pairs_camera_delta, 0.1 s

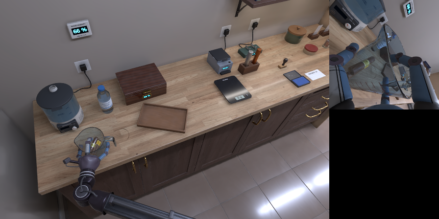R -336 151 988, -11 -73 68, 86 -40 -30, 90, tips 0 -70 146, 16 9 141, -58 40 146. Camera 1934, 1 -62 -78

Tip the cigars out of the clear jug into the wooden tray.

position x=+64 y=-27 z=+16 rotation rx=+1.2 ry=+2.5 rz=+3.1 grip=-15 thumb thumb_x=+0 thumb_y=+21 thumb_z=+2 index index_x=+0 index_y=+0 index_z=+0 middle middle_x=+20 middle_y=-27 middle_z=+1
